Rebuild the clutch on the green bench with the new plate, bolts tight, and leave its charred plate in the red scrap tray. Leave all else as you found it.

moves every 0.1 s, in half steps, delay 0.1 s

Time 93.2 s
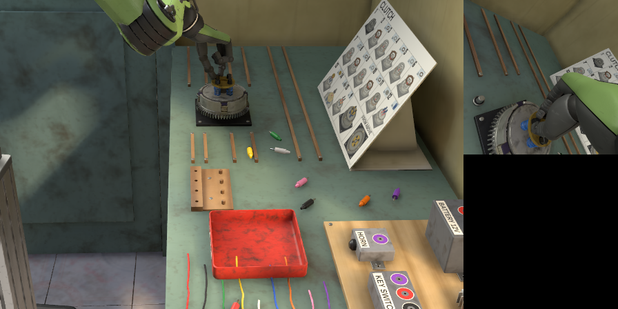C531 R494671637519597484576496565001t515535625i516558625m507544574r490540566e462610556

R497504499485448486500t503527488i505477489m500500497r500500497
R496504501486440483500t503529486i505474487m500500497r500500497
R496504501488436479500t502529485i505473486m500500497r500500497
R496506498491426477500t501529486m500500497r500500497
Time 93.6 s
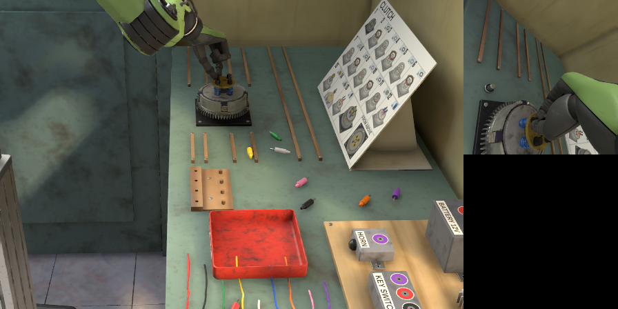C531 R494671637535593485547497588000t518538623i516556624m507544571r490540562e464608552

R495508496495418475500t501526488i504477488m500500497r500500497
R497512492497418475500
R499514491501426477500t502521490i503481490m500500497r500501498
R500512493503442483500t503519491i503482491m500500497r500501498
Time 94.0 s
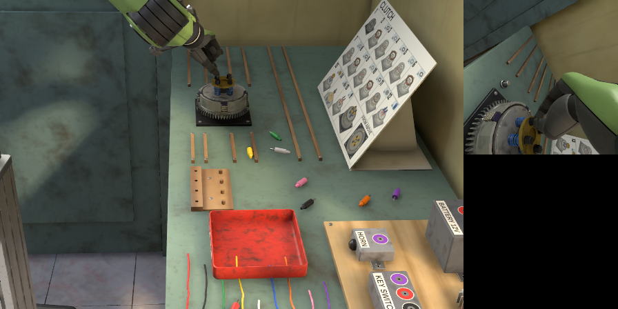C531 R493670637554584508492496600000t515543622i518552623m507544567r490540558e469601544

R501512494502460489500t503517492i502484492m500500497
R502510496501480494500t500502501i499501501m500500508r500499508
Rt502511497i501493497m500500506r500499506
R504510499t503518493i503485493m500500501r500501502
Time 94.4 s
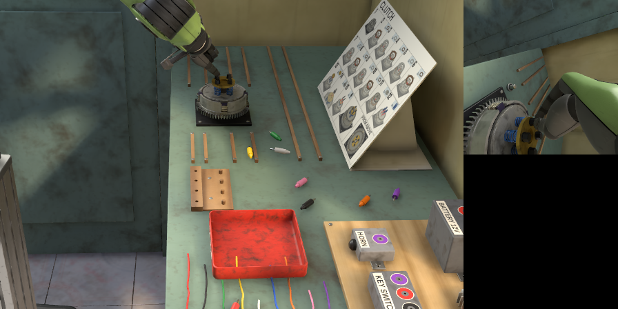C531 R493670637556580523468496595000t514542622i517553623m507543569r490540561e472596541

Rt504516493i503486494r500500497
Rt503515494i502488495m500500498r500500498
Rt503509496i501493497m500500501r500499501
R504508499499506503500t501498500i499502501m499500504r500500504
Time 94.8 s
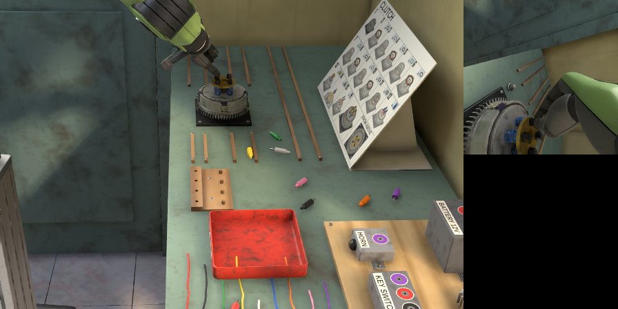C531 R493670637556579523468496595000t514542623i517552623m507544568r490541560e472596541

R505500504498522508500t501490501i498509502m499500505r500500505
R506492505496544515500t501489502i498510502m500500505r500500504
R506486505498574521500t501488502m500500502
R505482504502596528500m500500501
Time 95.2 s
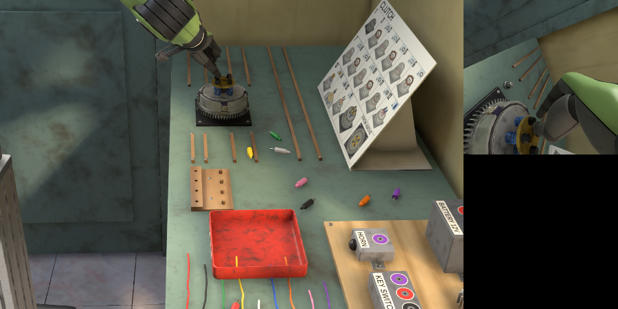C531 R494669637552585505497496600005t515532624i515562625m506544574r490540566e470599543

R506486501508606533500t500499500i500501500
R506492498516608533500t500501500
R509496492523608530500
R510496486527608525500
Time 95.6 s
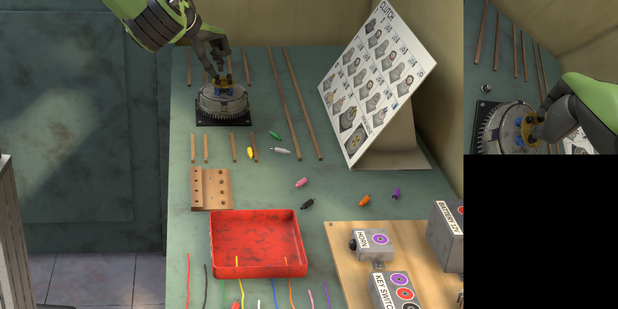C531 R493668636529594484561495579007t515531624i516562625m506544574r490540566e466606550

R512494482527608518500
R508496480526608513500
R506496481523608508500
R504498481521608502500
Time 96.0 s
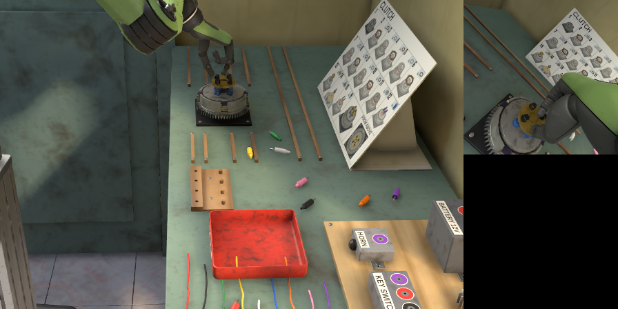C531 R494668633505599491599496513007t515531624i516562625m506544574r490540566e462611559

R503496483519608496500
R501498484520610491500
R498504487525610483500
R495512489526606477500
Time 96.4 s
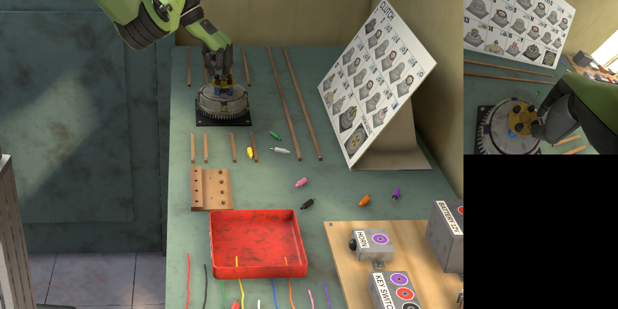C531 R494668630506600502579497439007t515531624i516562625m506544574r490540566e458614570

R494518492526586475500
R495518496523564477500
R498510497514536485500
R499504498
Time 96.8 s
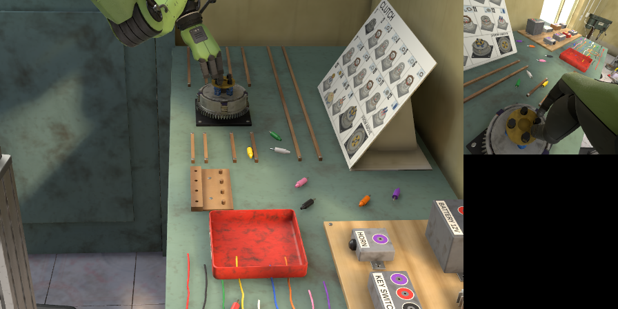C531 R494671629527596511532502405007t515531624i516562625m506544574r490540566e453616579

hold
R500500500
Rt500504500i500497500
Rt500505499i500496499
R500500500500496500500t502517495i503484495m500500498r500500498
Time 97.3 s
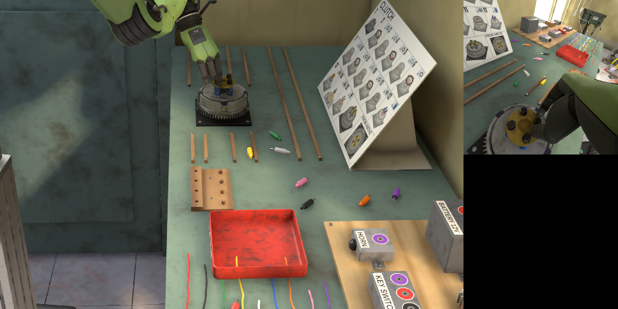C531 R494671629527596511532502405006t515532624i516562625m506544574r490540566e453616579

R500498500496488505500t500502499i500497499m500499500r499500500
R503498501490476510500t501511497i501490497m500500498r500500498
R506498501484456519500t502520492i503481492m500500497r500500497
R506498501479434522500t503523490i504479490m500500497
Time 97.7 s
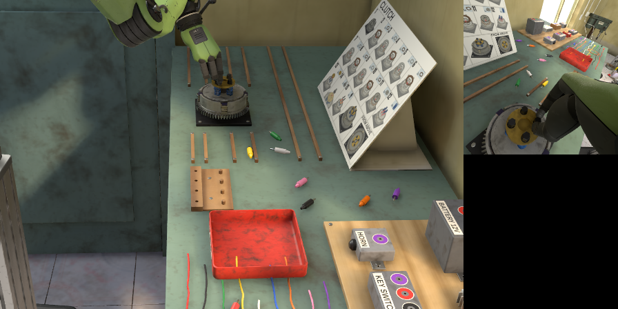C531 R494671629523597510540500408000t515535624i516558624m506543573r490540565e453616578

R506498501477414523500t503521491i504480491m500500497r500500497
R506500501476400519500t503519493i503482493m500500497r500500497
R504500502476394514500t503518493i503484493m500500497
R502500503477392509500t503517494i502485494m500500497r500501497
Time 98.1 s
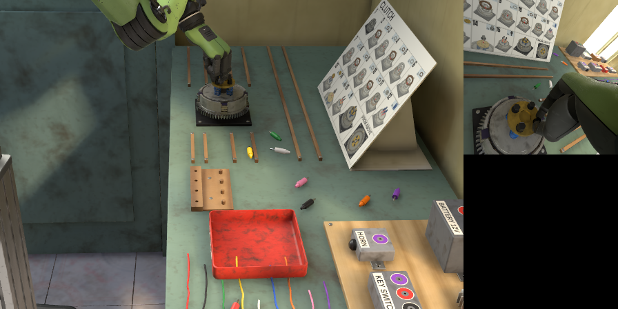C531 R494671629504600502583498445000t514537623i516556624m506544569r490540561e457615570

R501500504475392503500t503514495i501488495m500500497r500501497
R498502504474392498500t503513496i501490496m500500497
R496502505474392491500t502511496i501492497m500500497r500501498
R493502505475392488500t502511497i501493498m500501498
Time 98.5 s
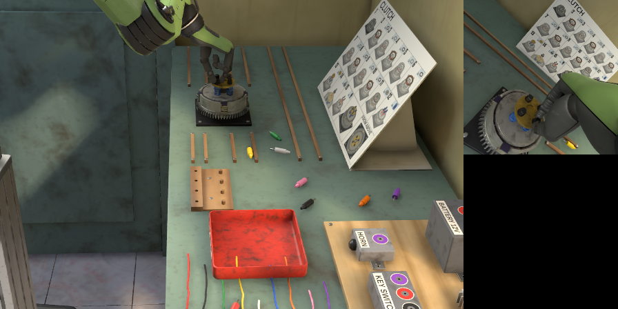C531 R495671630508598484596497528000t515536624i516556624m506544565r490541557e463610555

R494502502479392483500m500501498r500501499
R493502500481392479500i501491497r500501499
R493502497487392477500i502492497
R494504495491394477500t500509497i501493498
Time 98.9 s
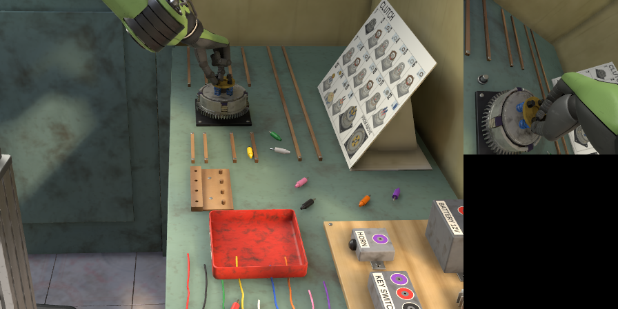C531 R494671630530594483557496582000t516536624i516557625m506545563r490542556e467604546

R494504495494400477500t500508497i501495498
R495504493496412481500t499507498
R497502495499432484500t500506498i501496498
R499502496499454488500t501509497i501494498
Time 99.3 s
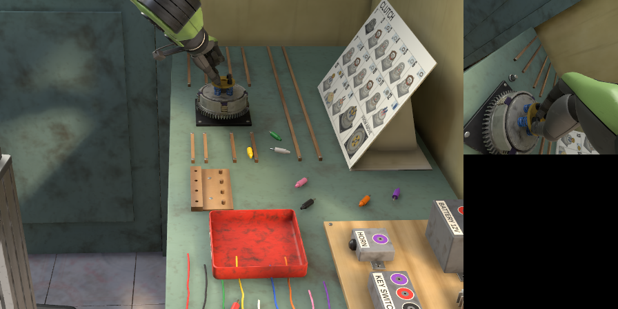C531 R494671630549587508489497599000t516536624i516557625m506545563r490543555e475591539

R499502498501476494500t501511496i501491497
Rt501514495i501489496
Rt501515495i502488496
hold
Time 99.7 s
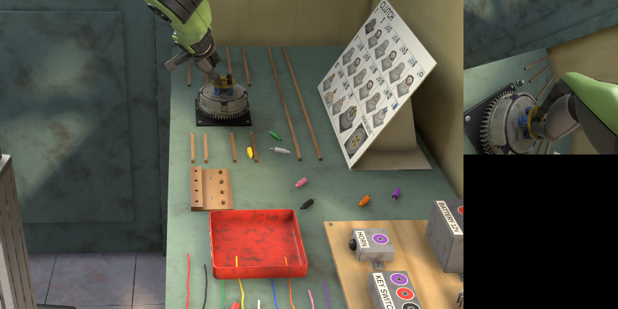C531 R494671629551584519468498595000t516536624i516557624m506545563r490543555e477588539

Rt501511497i501491497
Rt500504499i500497499
R500498500498506501500t500499500i500501500
R499492503497522507500t500499500i500502500
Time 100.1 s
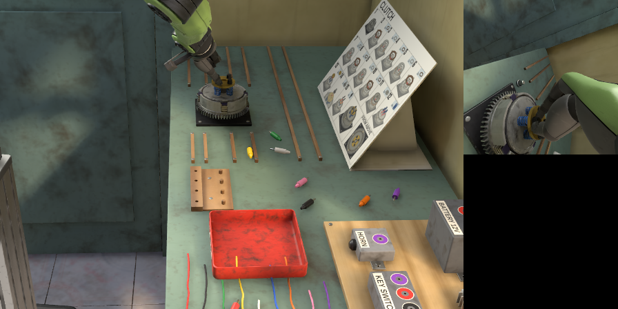C531 R494671629551584519468498595000t515535624i516557625m506545562r490543555e477588539

R502484506499544513500
R504480509503572518500
R507482510505594518500
R509488513509606520500t500499500i500501500m500499505r500498505
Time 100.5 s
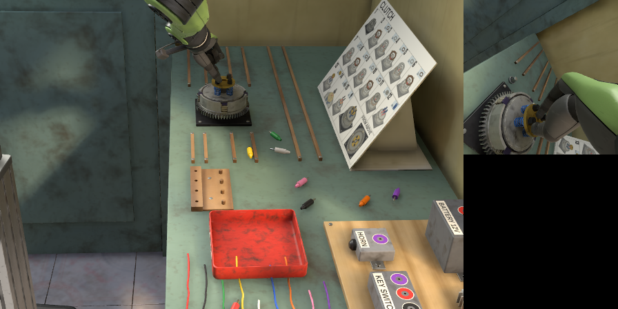C531 R494669630547588504498496600002t515534624i516559625m506545562r490543555e476589540

R514494517512608521500t500498500i499502501m500499504r500499505
R518498519515608521500i499503501m500499507r500499505
R521498517519608521500t500498500r500499506
R524496513526608516500
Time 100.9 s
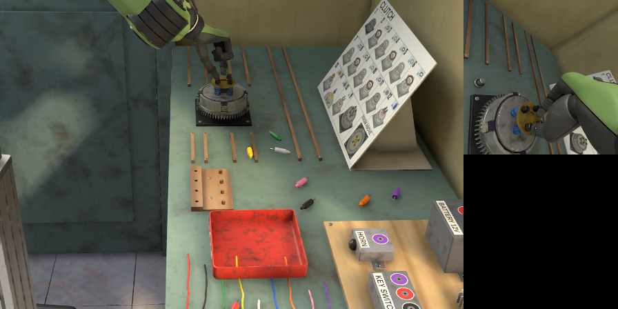C531 R496668632527595483568494573004t515533624i515561625m507543567r490542560e467605550

R522494511528608512500m500500502r500499504
R521496510530608508500m500500502
R518496509528608505500m500500502
R515496507523608501500m500500502
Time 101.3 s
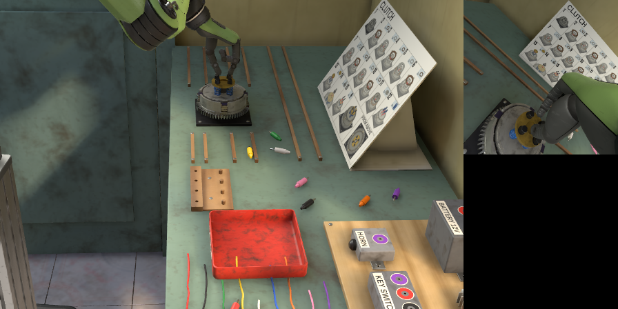C531 R499668635504599490600496504006t515532624i515562626m507543571r490540566e461611565

R512498506518608497500m500500502
R507506503513610494500
R504510502510606490500
R498514501508586487500
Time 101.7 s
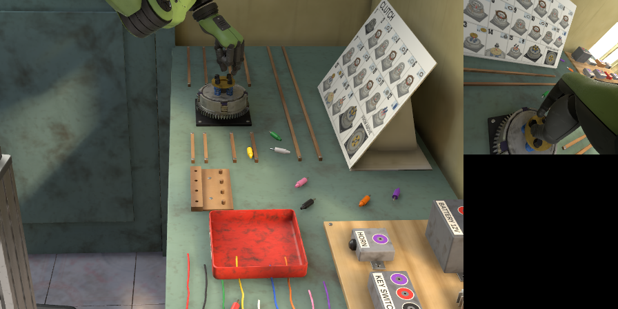C531 R501669638503600502566499425006t515532624i515562626m507543574r490540566e456610589

R496516498507562485500
R497512495505534489500
hold
R502500499500502500500
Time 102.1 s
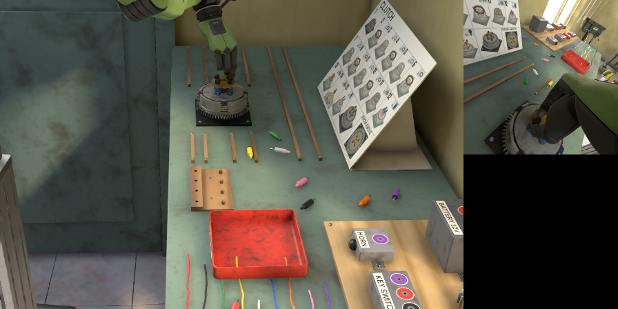C531 R501671638512599504534499406006t515532624i515562626m507543574r490540566e454609595

R500500500
hold
Rt500503500i501497500
Rt500503499i501495498
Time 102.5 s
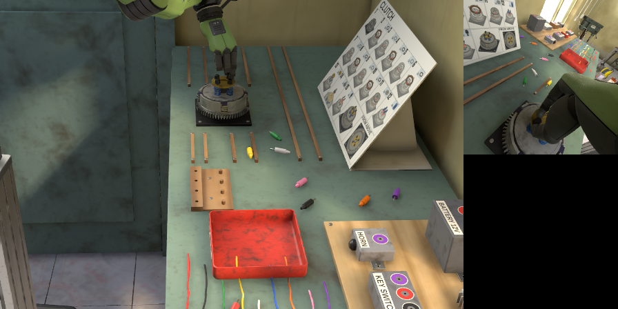C531 R501671638512599504533499406006t515532624i515562626m507543574r490540566e454609596

R499498498500496500500t501514496i502485495m500500498r500501498
R499498498499488503500t500501500i500497500m500500501r500501500
R500498500497476507500t501511497i502489497m500500499r500500499
R503498501495456511500t502522491i504478490m500500497r500500497
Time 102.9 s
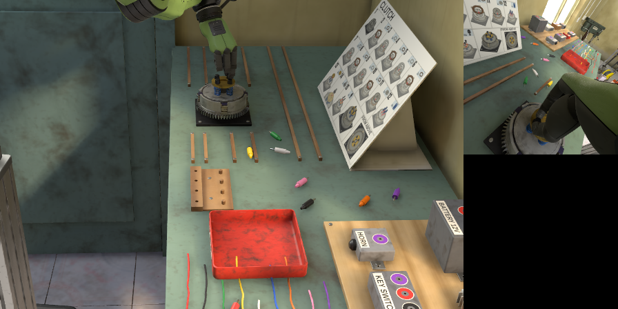C531 R501671638512599504536499407000t515535623i516557625m507543573r490541565e454609595

R503500501495436513500t502523490i504477488r500500497
R504500499494414512500t502519493i503480491m500500497r500500497
R503502501491400508500t502516494i501483493m500500497r500500497
R501502502488394504500t504514495i500486494m500500497
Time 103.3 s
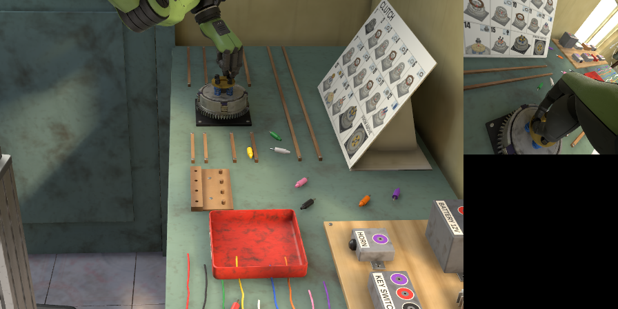C531 R501671637501600502578500438000t513537623i519556624m507543570r490541562e457612581

R499502503484392501500t504512496i500488495m500500497r500501497
R498502504479392498500t504510497i502490497m500500497r500501497
R496502505474392494500t502509497i502491497m500500497
R496502505469392490500t501508498i501492497r500501498
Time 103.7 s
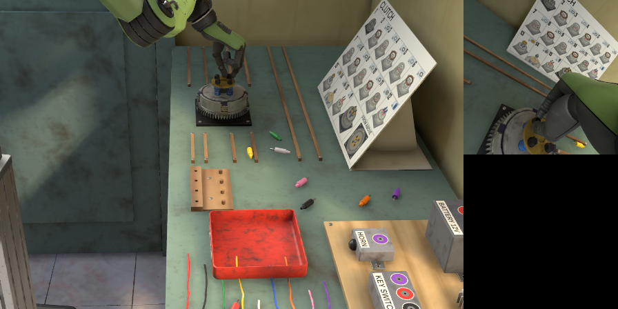C531 R502671638502600492600498500000t516536623i516557625m507543566r490542558e460612569

R493504505467394484500t500507498i501492497m500501498
R492504503468394478500r500501499
R491504501472394473500i501493498
R491504497479394470500m500501499
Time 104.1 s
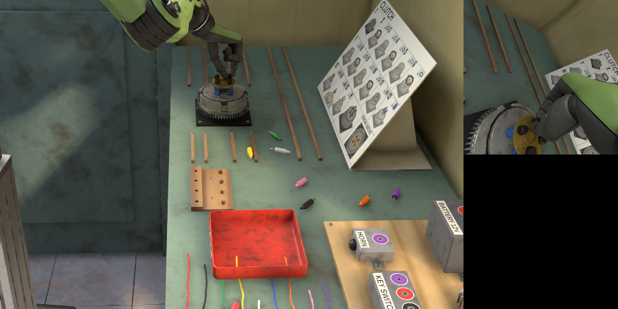C531 R501671638525594479571496570000t516535624i516557625m507544564r490543556e464609558

R493504493488396469500
R494504492498402472500
R496504491504412478500
R499504491507432485500t500506498i501494498
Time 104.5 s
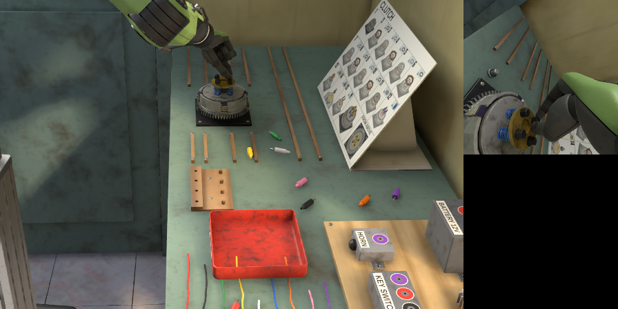C531 R501671638556583505496496600001t516535624i516557625m507545563r490543556e471598544

R501502494507454493500m500500501
R501502497505476497500t500505499
Rr500500501
hold
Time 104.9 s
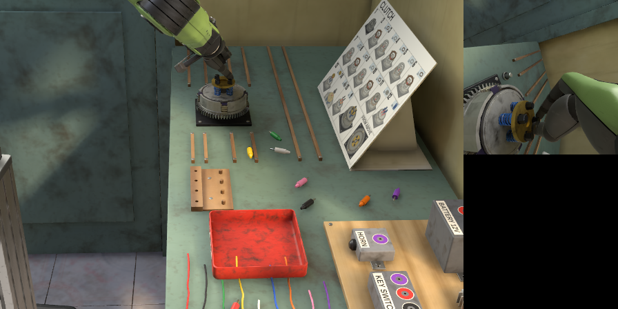C531 R501672637556579525468493594001t515535624i516557625m507545563r490543556e473595542

Rt501506498
Rt501504499i501495499
R501500502500502500500t500501500i500498500
R501498502498506501500t500499500i500501500
R501492504496524505500t500498500i500502500
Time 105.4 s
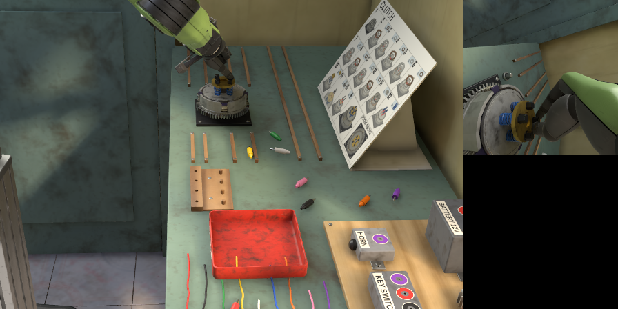C531 R501671637556579525468493595001t515535624i516558626m507545564r490543557e473595542

R500486507494544509500t500498500
R501482509494572516500
R503482505499594523500i499502500m500499503r500499502
R504486502505606528500t500499500m500498504r500499505
